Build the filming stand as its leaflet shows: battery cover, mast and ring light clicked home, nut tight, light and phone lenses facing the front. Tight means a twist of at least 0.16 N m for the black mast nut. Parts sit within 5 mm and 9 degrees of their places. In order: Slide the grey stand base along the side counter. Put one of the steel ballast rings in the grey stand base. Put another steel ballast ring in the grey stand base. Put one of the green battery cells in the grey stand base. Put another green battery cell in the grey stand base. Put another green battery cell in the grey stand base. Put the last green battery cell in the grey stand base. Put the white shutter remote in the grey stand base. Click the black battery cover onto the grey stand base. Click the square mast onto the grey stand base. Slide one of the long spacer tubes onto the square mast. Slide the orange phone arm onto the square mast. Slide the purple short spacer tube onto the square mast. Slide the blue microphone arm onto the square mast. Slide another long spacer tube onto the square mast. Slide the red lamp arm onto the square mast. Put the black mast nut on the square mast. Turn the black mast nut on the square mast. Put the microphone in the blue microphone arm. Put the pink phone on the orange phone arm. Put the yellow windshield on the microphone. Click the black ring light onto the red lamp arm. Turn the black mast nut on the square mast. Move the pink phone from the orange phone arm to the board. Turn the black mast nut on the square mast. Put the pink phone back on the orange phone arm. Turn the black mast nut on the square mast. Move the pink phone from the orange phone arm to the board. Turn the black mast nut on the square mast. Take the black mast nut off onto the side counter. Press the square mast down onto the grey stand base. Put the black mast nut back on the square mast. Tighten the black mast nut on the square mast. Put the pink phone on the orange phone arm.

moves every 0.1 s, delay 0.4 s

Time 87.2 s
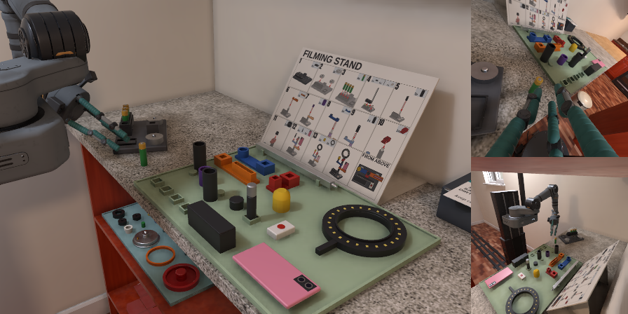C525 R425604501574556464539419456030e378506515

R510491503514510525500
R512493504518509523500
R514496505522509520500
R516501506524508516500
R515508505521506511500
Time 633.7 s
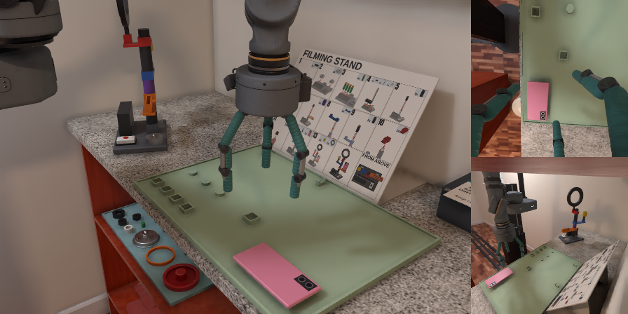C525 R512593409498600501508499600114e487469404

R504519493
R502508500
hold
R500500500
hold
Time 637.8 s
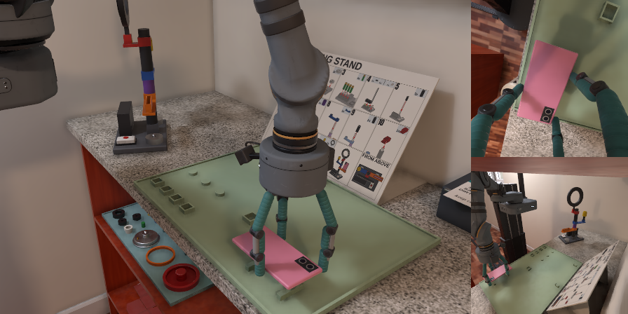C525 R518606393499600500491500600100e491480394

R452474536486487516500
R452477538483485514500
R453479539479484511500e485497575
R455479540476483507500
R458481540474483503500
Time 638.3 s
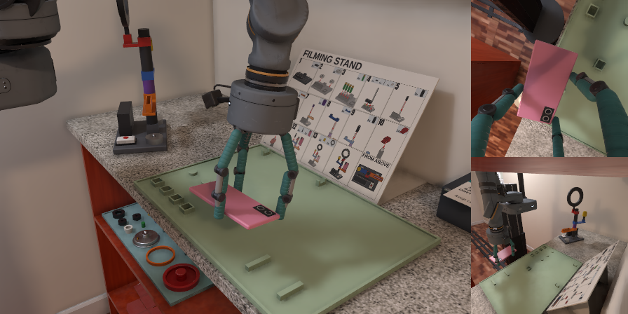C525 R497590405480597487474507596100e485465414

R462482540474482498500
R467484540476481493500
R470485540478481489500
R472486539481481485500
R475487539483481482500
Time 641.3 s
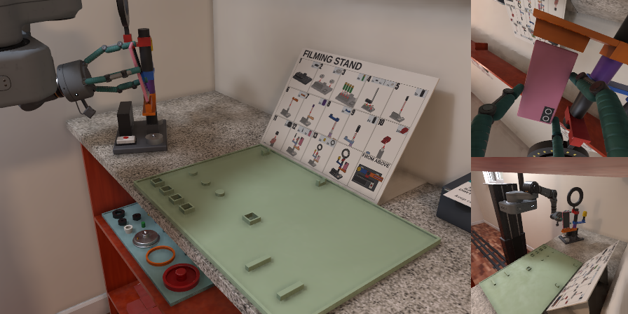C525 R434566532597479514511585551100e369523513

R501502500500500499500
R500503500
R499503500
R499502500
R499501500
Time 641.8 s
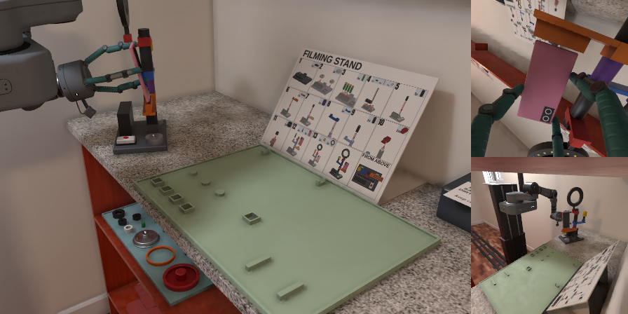C525 R434566532597479514511585551100e369524514

R499502501
R498502501
R499501500
R501501500500500502500
R503501500499500504500
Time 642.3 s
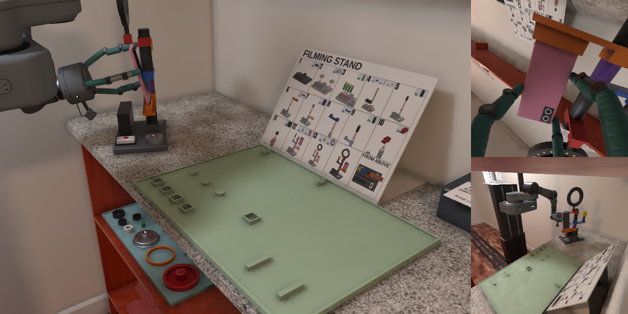C525 R433567532597478514512585551100e368526514

R502500500499500504500
hold
hold
hold
hold
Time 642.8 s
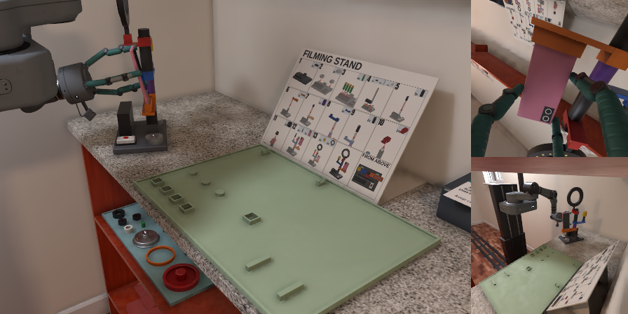C525 R434568532597482514508586551100e369523513

hold
R499499500
hold
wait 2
R503501500500499504500
R507502500500499509500
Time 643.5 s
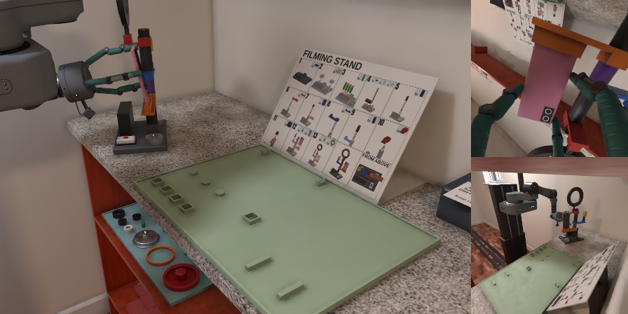C525 R434568532597483514508586551100e369523513

R509503500499500512500
R508505500499501511500
R505506500500501506500
R502506500500500502500
R500505500
R500504500
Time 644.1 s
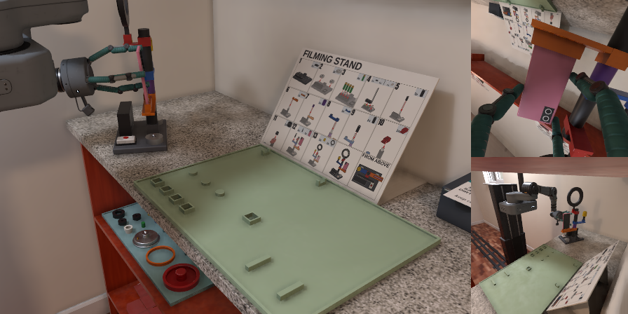C525 R437569532599497515495587550100e373514511

R500503500
hold
hold
R500501500
R500502500
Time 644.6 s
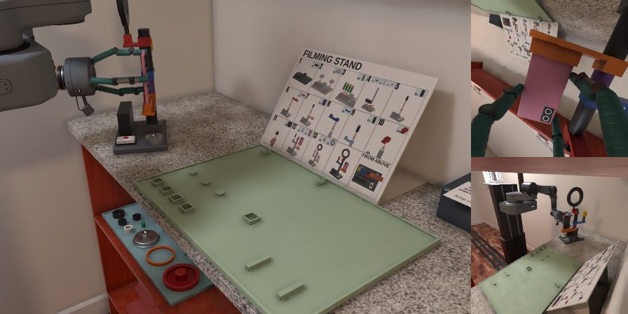C525 R438572532599499515494586550100e373515511

hold
R500502501499500500512
hold
hold
hold
R498499499
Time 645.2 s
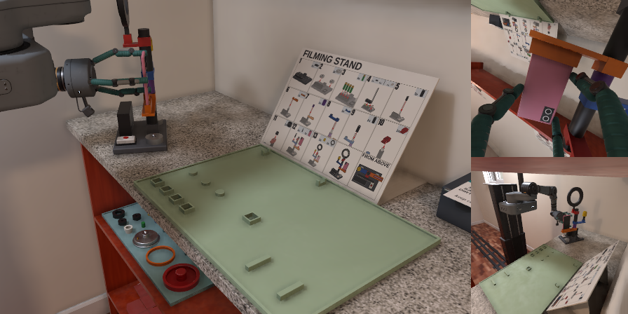C525 R438572532599498515494586551100e373516511

R490499498
R480499497
R471500496
R464500495
R461500494
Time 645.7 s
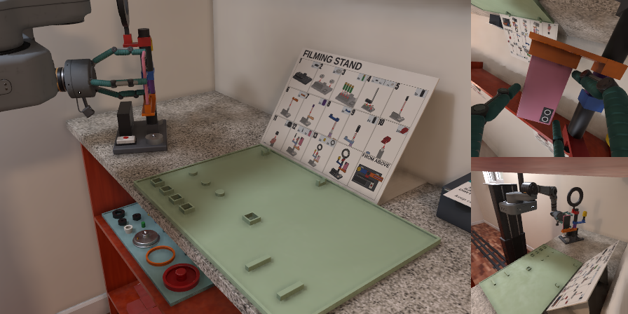C525 R437572532599499515494587550112e372516511

R462500494
R469500495
R477500496
R488500498
hold
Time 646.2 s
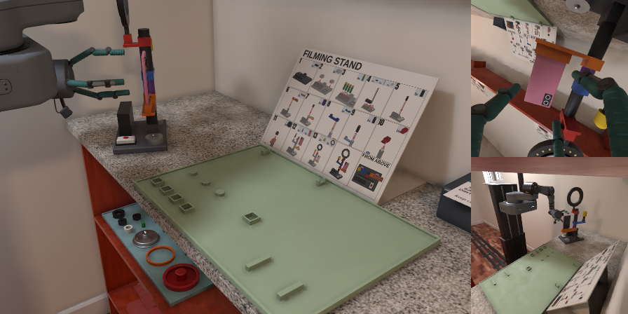C525 R419572529599499515494587550112e358517507

hold
hold
hold
hold
hold
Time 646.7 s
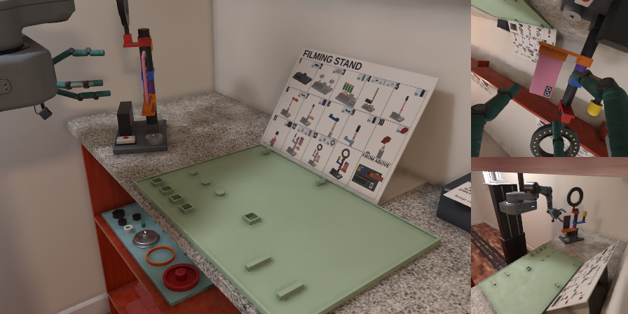C525 R411572528599499515494587550112e353518505

hold
hold
hold
hold
hold
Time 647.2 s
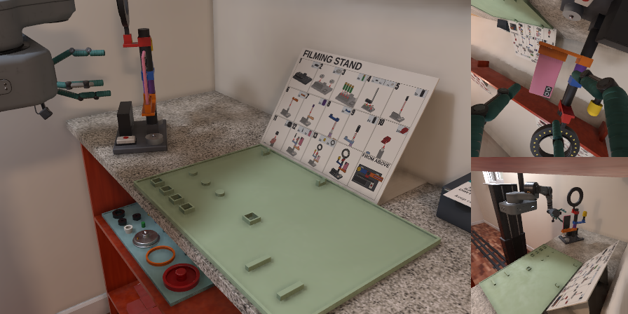C525 R411572528599499515494587550112e353518505

hold
hold
hold
hold
hold
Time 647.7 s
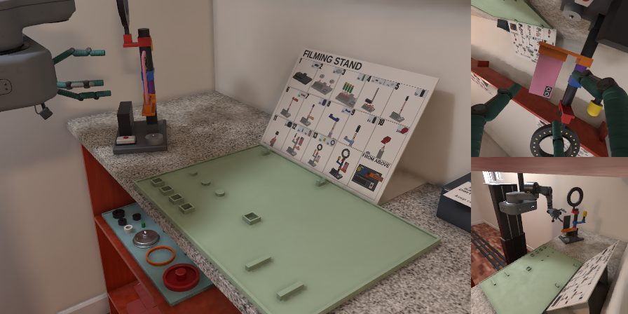C525 R411572528599499515494587550112e353518505

done
